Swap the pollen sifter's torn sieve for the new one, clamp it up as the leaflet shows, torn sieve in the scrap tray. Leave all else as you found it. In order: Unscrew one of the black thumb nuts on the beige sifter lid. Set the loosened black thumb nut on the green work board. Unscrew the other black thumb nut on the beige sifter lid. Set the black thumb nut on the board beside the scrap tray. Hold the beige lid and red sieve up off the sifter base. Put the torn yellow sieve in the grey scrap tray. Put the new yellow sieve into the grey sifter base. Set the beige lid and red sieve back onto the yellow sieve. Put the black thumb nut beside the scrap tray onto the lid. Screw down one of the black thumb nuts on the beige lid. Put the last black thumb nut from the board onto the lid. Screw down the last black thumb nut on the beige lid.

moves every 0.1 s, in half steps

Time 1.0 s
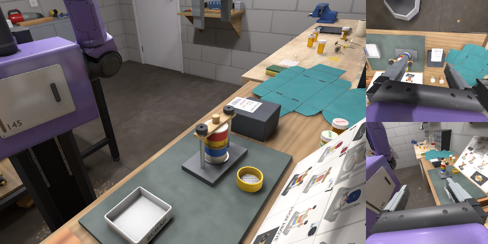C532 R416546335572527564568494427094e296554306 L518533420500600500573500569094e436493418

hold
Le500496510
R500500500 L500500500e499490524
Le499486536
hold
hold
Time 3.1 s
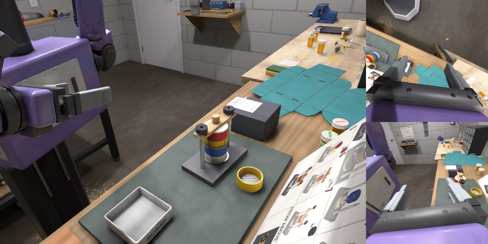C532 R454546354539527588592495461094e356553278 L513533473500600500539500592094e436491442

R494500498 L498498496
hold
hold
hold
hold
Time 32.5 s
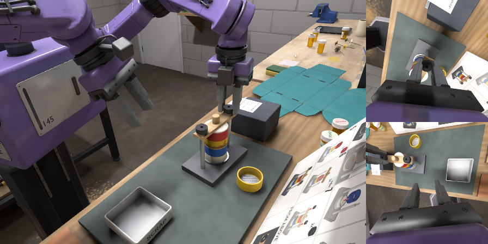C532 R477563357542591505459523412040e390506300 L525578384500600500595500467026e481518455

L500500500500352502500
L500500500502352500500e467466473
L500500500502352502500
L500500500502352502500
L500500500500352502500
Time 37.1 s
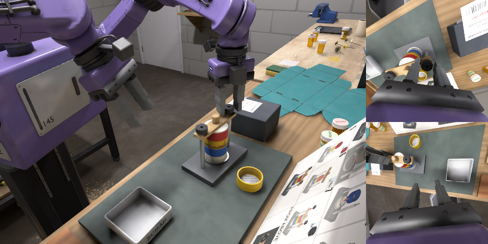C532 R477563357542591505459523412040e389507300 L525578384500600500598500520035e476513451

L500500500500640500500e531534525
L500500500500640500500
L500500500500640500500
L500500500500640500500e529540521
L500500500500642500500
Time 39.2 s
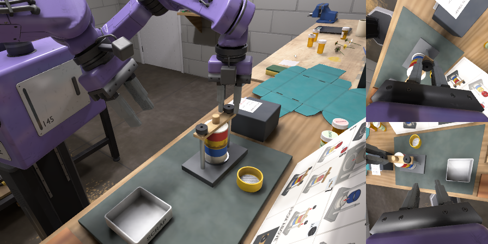C532 R477563357542591505459523412040e390506300 L525578384500600500598500482026e479516454

L500500500500360502500
L500500500500360502500e469472471
L500500498502360502500
L500500498500360502500
L500500500500360500500
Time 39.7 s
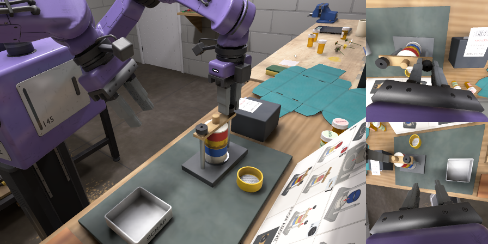C532 R477563357542591505459523412040e389507300 L525578384500600500570500571026e472510448

L502500500500360500500e467480467
L502500500500360500500
L502500500500360500500
L502500500500360500500
L502500500500360500500
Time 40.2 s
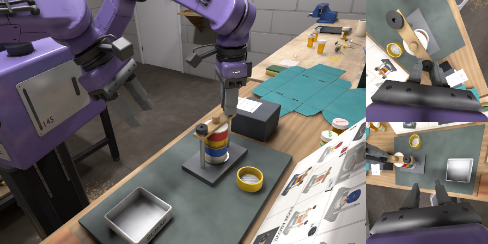C532 R477563357542591505459523412040e389507300 L525578384500600500490500599026e465506441

L502500500500360500500e471492465
L502500500500360500500
L502500500500360500500
L502500502502360500500
L502500502502360500500
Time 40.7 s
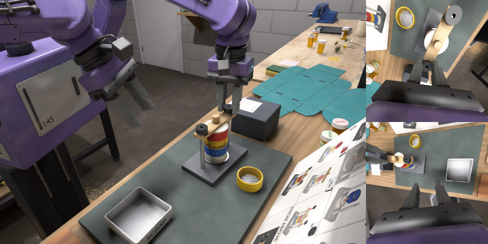C532 R477563357542591505459523412040e389507300 L525578384500600499408500539026e459505433

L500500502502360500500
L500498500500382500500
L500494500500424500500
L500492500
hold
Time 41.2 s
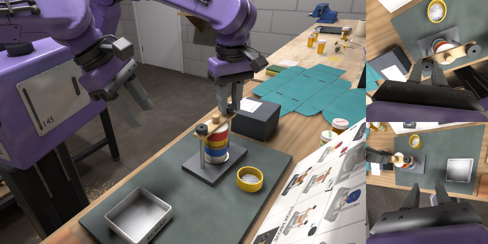C532 R477563357542591505459523412040e390507300 L525577384500600500405500468026e455505428

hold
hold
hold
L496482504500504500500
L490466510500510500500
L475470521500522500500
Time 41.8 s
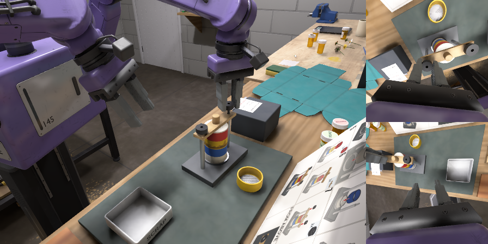C532 R477563357542591505459523412040e389507300 L525575384500600500405500469026e455504429

L461488532500536500500
L450510542500546500500
L446522544500550500500
L446530544500550500500
L448536540500552502500e476472543
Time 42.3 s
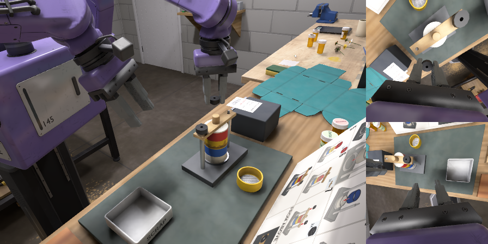C532 R477563357542591505459523412040e389507300 L515576392500600499400500498026e447497435

L457544534502552502500e488480540
L465552529502552502500
L473560523500550500500
L479566517500550500500
L481570515500550500500
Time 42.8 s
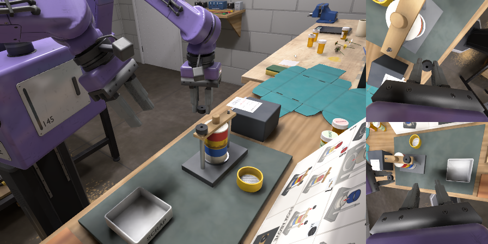C532 R477563357542591505459523412040e389507300 L508586397500600500406500533026e447495441

L483572513500550500500
L483574513500550500500
L483576513500550500500
L486574511500540500500
R504500502500500502500 L488570507500530500500
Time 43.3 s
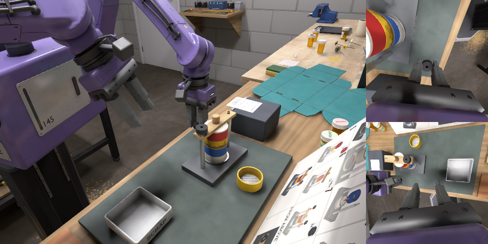C532 R477563357542591505459523412040e389507300 L505601400499600500422499563026e453497443

R528504507500500512500 L494558504
R558508512497500524500 L498544502498508500500
R587514520497500536500 L500526500
R603516524494500542500 L502512502498502500520
R609518529496500544500 L502504502500500500500
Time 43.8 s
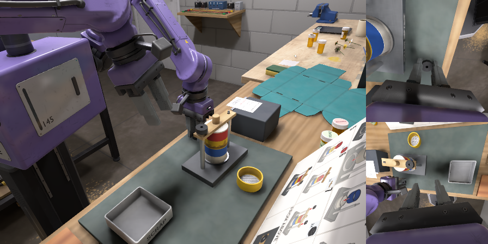C532 R488565359526596503456515412040e405505310 L504609400500600500427500569038e456499441

R605518526496500542500
R593520524497500536500
R577520519497500530500
R549516514497498518500
R526508507
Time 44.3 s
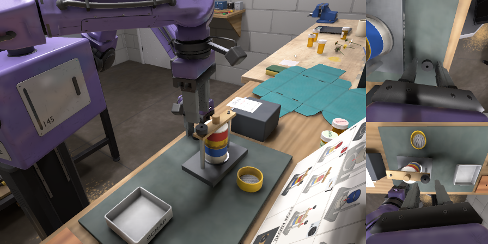C532 R506568364501600500454501411040e428513330 L505610400500600500427500569046e456499441

R508502500500500502500
hold
R498500498
hold
R500512502 L498482502
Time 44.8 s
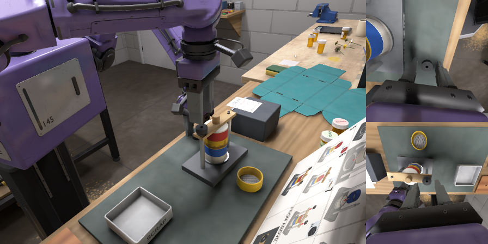C532 R507569364500600500454500411040e429514331 L504610400500600500427500569046e456499441

R500532500 L496448504496498502500
R498546500 L490424508490490504500
R498548500 L483424517482482509500e477468579
R500540500 L475444525473474513500
R500530500 L471464531469472517500
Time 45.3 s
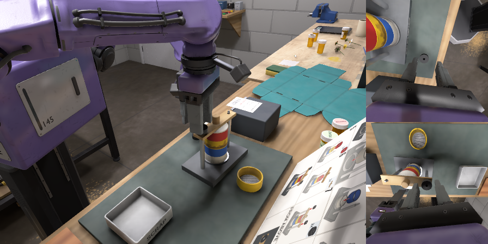C532 R507576364500600500454500411040e430516329 L502598403497600492422503563046e452494451

R502522500 L471476531469470519529
L469480531469470521500
R500504500500500500479 L469482529471470523500
L469484529471470525500
L475488525477476521500
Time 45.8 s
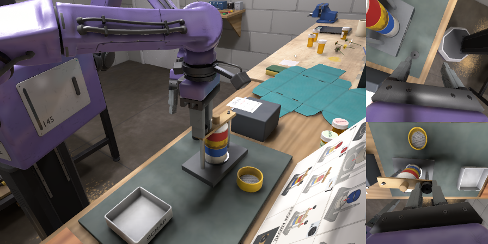C532 R507579364500600500454500411026e431517329 L496594409487594469410503544075e451493470

L483492515485486513500
L492496508
R500500500500500500492 L498498502498498502500
hold
hold
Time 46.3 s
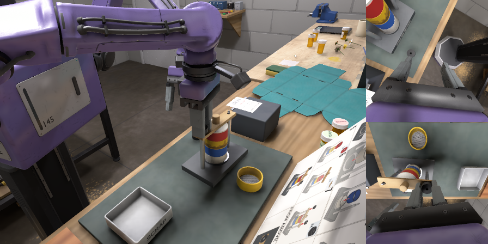C532 R507579364500600500454500411026e431517329 L494593411484591462407500538075e450494476

R500500500500458500500
R500500500500416500500
R500500500500380500500
R500500500500368500500
R500500500500366500500e500504496
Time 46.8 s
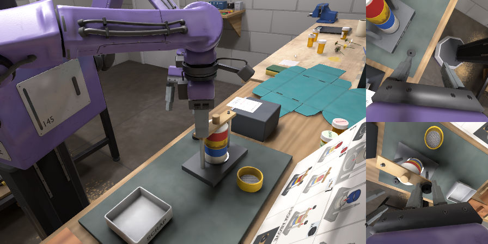C532 R507579364500600500505500400026e431518327 L494593411484591462407500538075e450494476

R500500500500366500500
R500500500500366500500
R500500500500366500500
R500500500500364500500
R500498500500364500500
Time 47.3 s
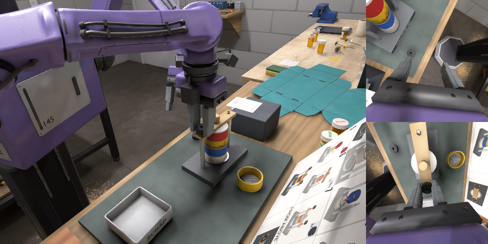C532 R507579364500600500583500445026e432519326 L494593411484591462407500538075e450494476

R500498500500364500500
R500498500500366500500
R500498500500366500500
R500498498500366500500
R500498498500366500500
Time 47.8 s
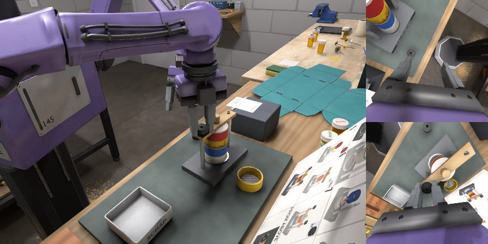C532 R507579364500600500594500534026e432520325 L494593411484591462407500538075e450494476

R500498498500364500500e500500498
R500498500500364500500
R500498500500372500500
R500498500500408500500
R500498500500448500500
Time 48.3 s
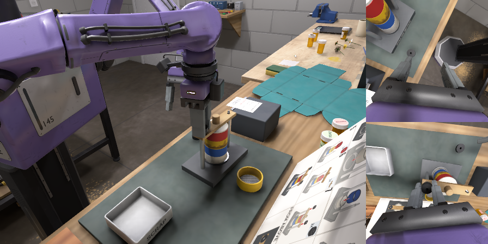C532 R507579364500600500533500595026e433521324 L494593411484591462407500538075e450494476

hold
hold
hold
hold
R502498500500500500510
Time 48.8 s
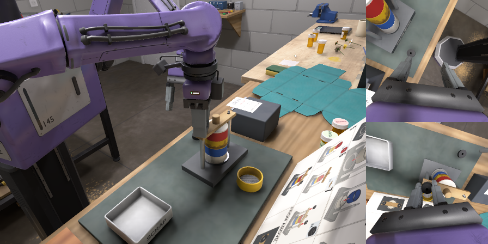C532 R507579364500600500524500597026e433521324 L494593411484591462407500538075e450494476

R502498500500500500509
R500500500
hold
R498502500500524500500
R500500500500568500500
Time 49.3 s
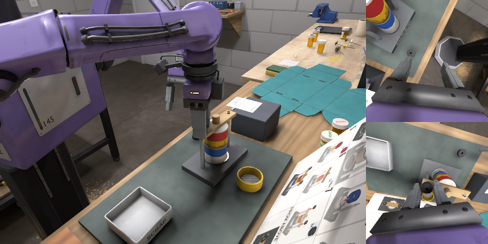C532 R507579364500600500530500596035e433521324 L494593411484591462407500538075e450494476

R500500500500610500500
R500500500500636500500
R500500500500646500500e498492506
R500500500500648500500
R500498500500648500500
